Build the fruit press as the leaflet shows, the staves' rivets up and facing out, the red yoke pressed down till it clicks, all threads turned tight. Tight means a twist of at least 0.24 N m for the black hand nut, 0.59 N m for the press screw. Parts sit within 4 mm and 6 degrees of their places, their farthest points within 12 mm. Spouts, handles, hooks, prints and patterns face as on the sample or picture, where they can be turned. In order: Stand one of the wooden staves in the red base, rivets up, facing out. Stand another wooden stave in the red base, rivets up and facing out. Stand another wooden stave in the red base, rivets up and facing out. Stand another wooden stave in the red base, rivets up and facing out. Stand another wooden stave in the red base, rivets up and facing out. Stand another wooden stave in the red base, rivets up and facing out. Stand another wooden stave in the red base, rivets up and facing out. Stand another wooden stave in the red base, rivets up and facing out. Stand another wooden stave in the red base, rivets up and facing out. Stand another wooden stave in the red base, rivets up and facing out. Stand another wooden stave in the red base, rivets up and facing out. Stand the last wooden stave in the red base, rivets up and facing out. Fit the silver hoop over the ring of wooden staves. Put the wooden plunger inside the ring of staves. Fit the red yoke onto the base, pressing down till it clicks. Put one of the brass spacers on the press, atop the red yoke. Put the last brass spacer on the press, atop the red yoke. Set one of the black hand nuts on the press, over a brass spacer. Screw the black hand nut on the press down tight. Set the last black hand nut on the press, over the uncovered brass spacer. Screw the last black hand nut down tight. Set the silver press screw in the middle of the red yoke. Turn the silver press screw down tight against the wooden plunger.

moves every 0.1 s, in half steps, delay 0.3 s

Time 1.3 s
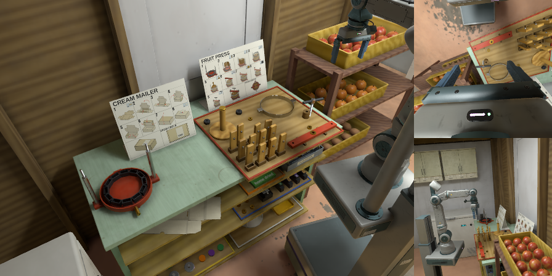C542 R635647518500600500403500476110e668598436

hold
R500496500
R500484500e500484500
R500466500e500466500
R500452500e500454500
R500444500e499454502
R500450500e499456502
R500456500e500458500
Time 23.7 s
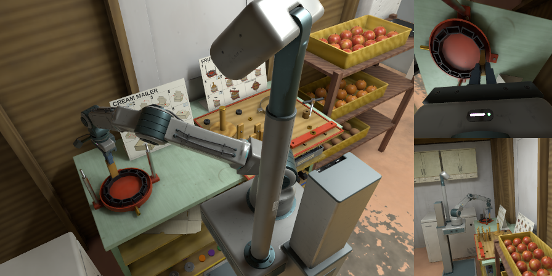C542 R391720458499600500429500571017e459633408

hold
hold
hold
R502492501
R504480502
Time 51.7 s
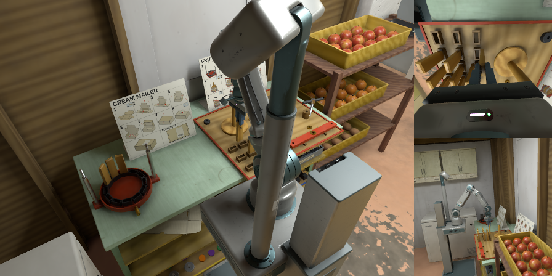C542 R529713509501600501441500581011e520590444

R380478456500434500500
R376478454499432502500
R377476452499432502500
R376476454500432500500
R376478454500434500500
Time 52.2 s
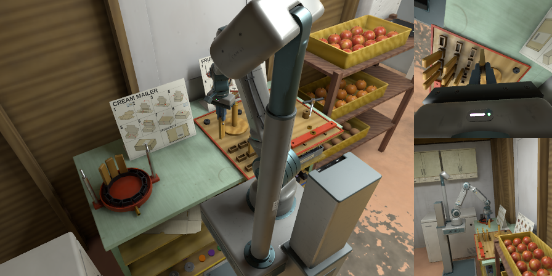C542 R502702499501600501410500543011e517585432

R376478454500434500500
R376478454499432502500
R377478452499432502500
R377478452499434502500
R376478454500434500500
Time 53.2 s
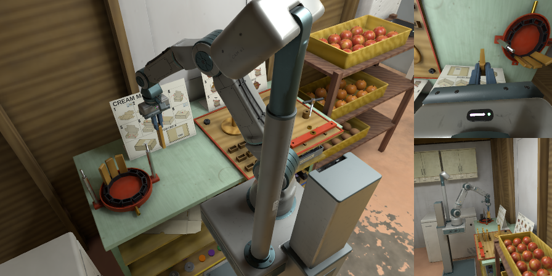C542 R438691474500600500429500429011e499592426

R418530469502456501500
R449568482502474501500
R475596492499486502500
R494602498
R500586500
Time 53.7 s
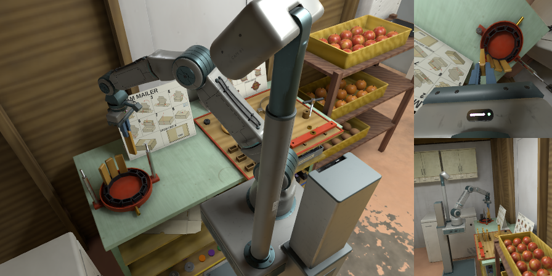C542 R411692464500600500471500404011e485603428

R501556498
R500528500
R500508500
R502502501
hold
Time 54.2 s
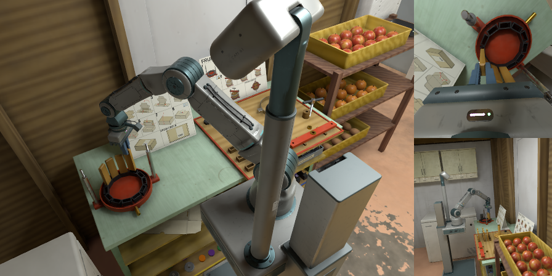C542 R410713463499600500474500403011e480610432

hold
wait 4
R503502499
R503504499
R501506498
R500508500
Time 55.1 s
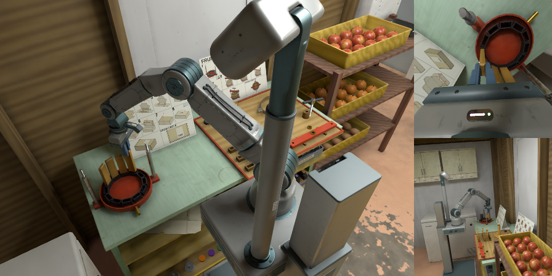C542 R410714464499600500474500403011e480610432

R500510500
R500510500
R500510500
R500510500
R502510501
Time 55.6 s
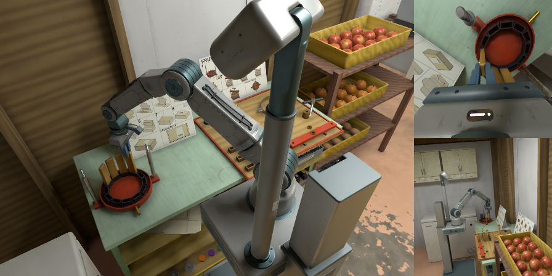C542 R410716463499600500474500403011e479611432

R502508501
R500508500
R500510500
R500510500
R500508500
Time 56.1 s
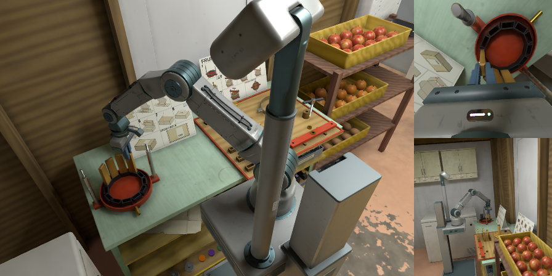C542 R410719463499600500474500403011e478612432

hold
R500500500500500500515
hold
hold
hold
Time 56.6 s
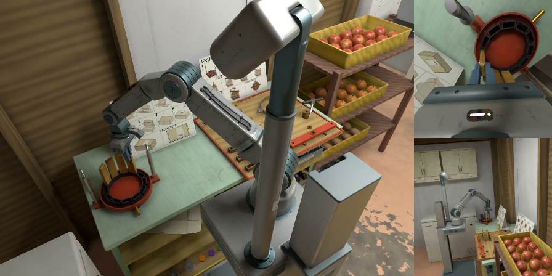C542 R410721463499600500474500403020e478613433

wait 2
R502492501
R504480500
R513452501502498501500
R526428504502496501500
R552410510500490500500
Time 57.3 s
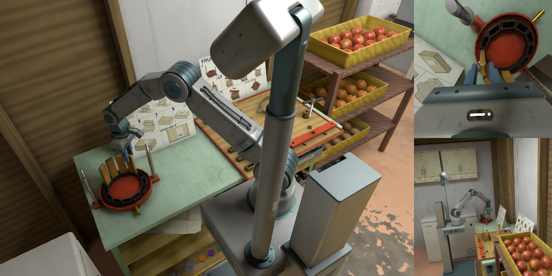C542 R410719464499600500474500403026e478612432

R578410516498486499500
R599426523500484500500
R614450522501482498500
R624480524501478498500
R629502527501478498500
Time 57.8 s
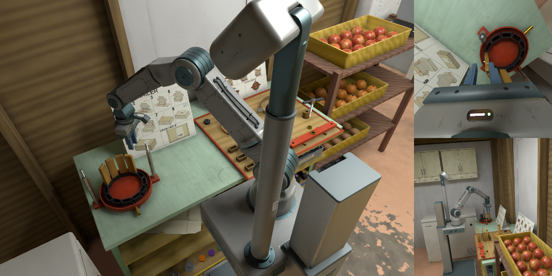C542 R422700466499600500481500402026e494596430

R633518528499478497500
R634522526498478499500
R634526526500478500500
R634526526500478500500
R631526527501476498500
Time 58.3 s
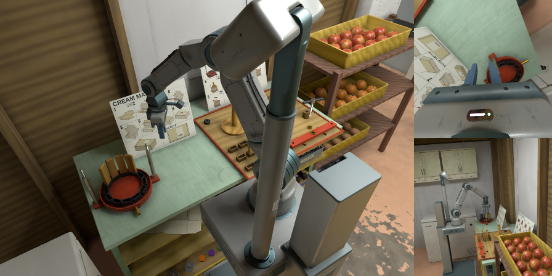C542 R455698473499600500501500400026e514586429

R631524527501476498500
R634524526501478498500
R634526526500478500500
R631526527500478500500
R631526527501476498500
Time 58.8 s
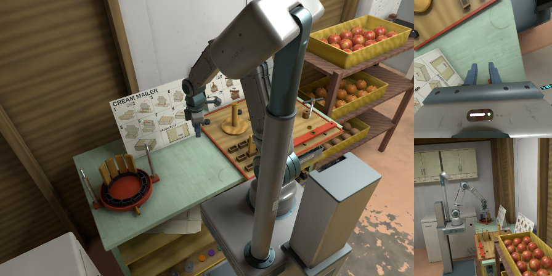C542 R490705480499600501521501402026e528582430

R631524527501476498500
R628524526500478500500
R613522524500480500500
R592518518501484498500
R558512513501490498500
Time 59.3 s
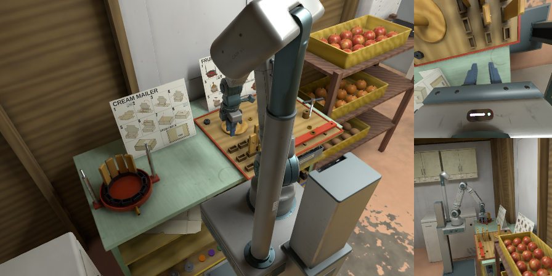C542 R525711487499600501541501409026e541582436

R530506506501494498500
R512502503
hold
hold
hold
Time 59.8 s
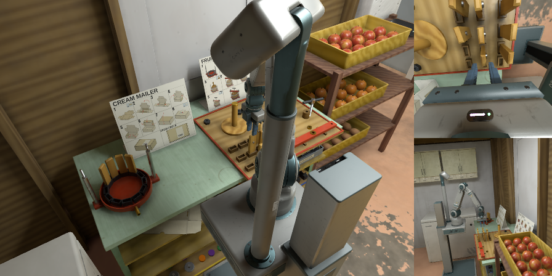C542 R542715490500600501550501413026e547584439

hold
R500506500
R500514500
R500530500
R500540500
R500534500
R500520500
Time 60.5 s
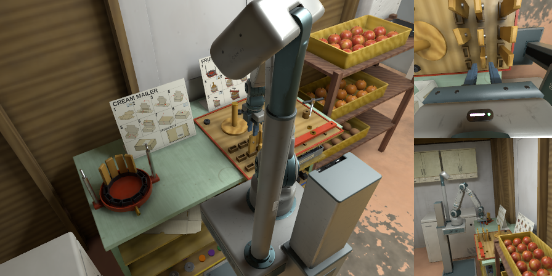C542 R542717490500600501550501413026e547585442

R500508500
hold
R500500500
R500500500500500500474
hold
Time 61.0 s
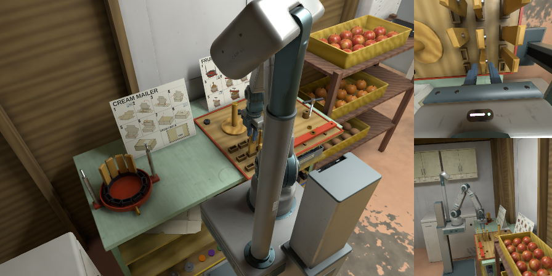C542 R542723490500600501550501413026e547587446

R500500500
hold
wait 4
R500490500e494496493
R498478499e495488481
R493452497500502500500e495478459
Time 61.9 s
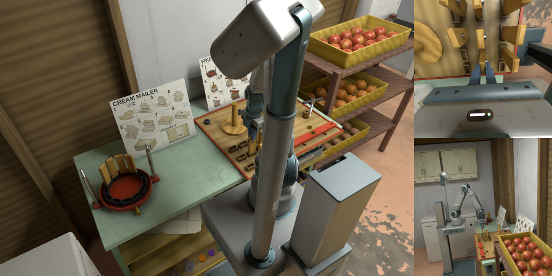C542 R542723490500600501550501413011e547587446

R485430494500506500500e492470439
R458420485499514502500
R432424477500522500500
R404436470498532499500
R389448464498538499500
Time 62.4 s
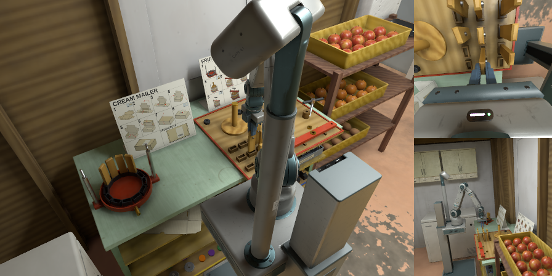C542 R541714490500600501548501412011e545583438

R383454463499540502500
R381454463499540502500
R381454463500540500500
R381454463500540500500
R381454463500540500500
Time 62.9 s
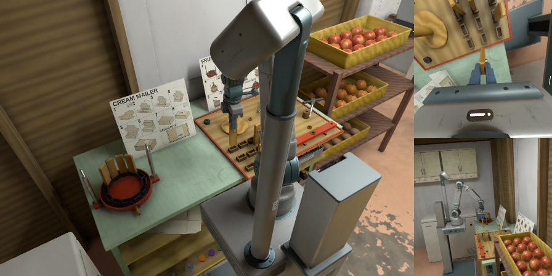C542 R513697481500600501519501402011e538577420

R382454461499540502500
R381454463499542502500
R381454463499542502500
R381454463500540500500
R381454463500540500500
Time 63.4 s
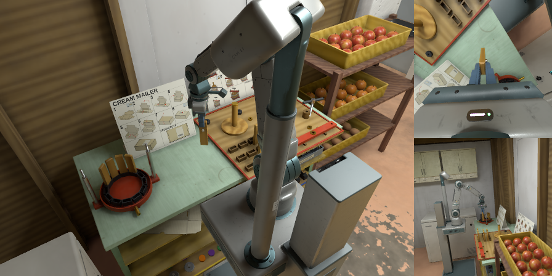C542 R482684471500600501483501401011e532577417

R381456463499540502500
R381458463499542502500
R381468463500542500500
R381482463500540500500
R379504462499540502500
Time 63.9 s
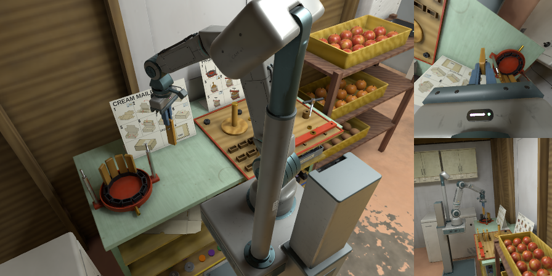C542 R451672461500600500449500414011e520580420

R381520463501540503500
R381536463502540501500
R381544463500540500500
R379548462499540502500
R383550463501540503500
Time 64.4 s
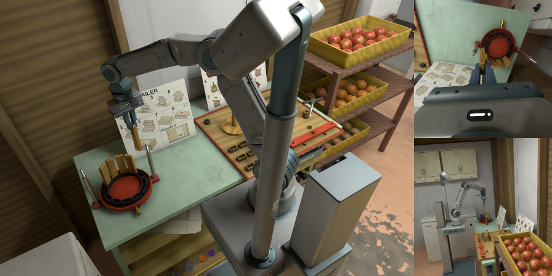C542 R420672451500600501422501438011e498591423

R396560469501536503500
R415574474499530502500
R445594486499518502500
R471610492499510502500
R490608498
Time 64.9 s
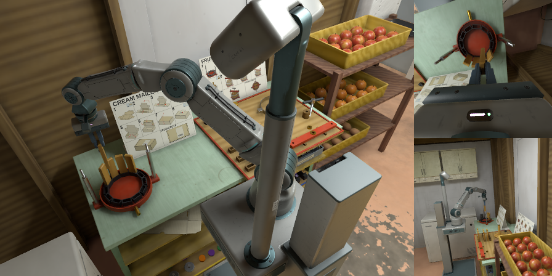C542 R391686441501600500405501468011e474612421

R497594501
R501562503
R502532501502500501500
hold
hold
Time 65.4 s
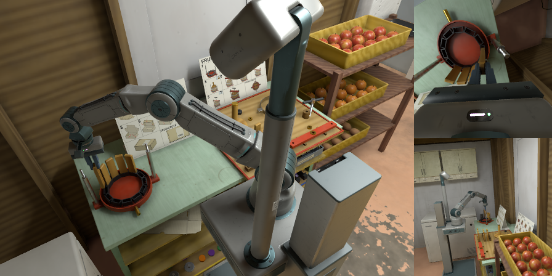C542 R385710440500600500403500475011e467622422

hold
hold
hold
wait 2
R502500501
R502502501
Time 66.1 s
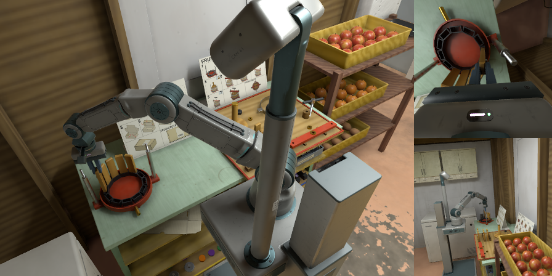C542 R385714440500600501403500475011e466623422

R502504501
R500508500
R500510500
R500510500
R500508500
R500508500
R500510500
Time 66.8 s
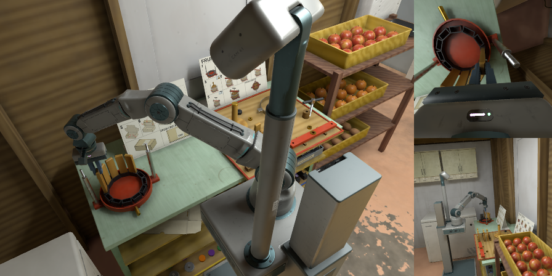C542 R385716440500600501403500475011e466624422

R500510500
R500510500
R500510500
R500510500
R500508500
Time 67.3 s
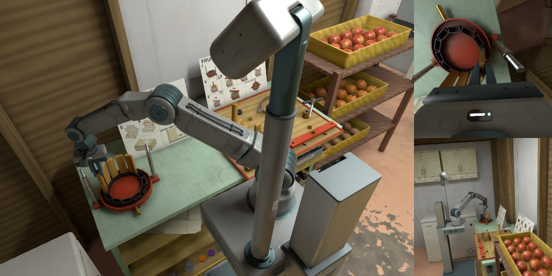C542 R385719440500600501403500475011e465625422

R502506501
hold
R500500500500500500515
hold
hold
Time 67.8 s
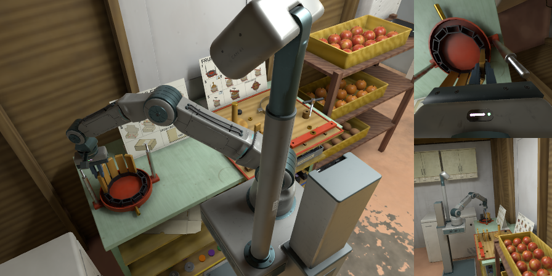C542 R386721440500600501403500475011e465626422

hold
hold
hold
hold
hold
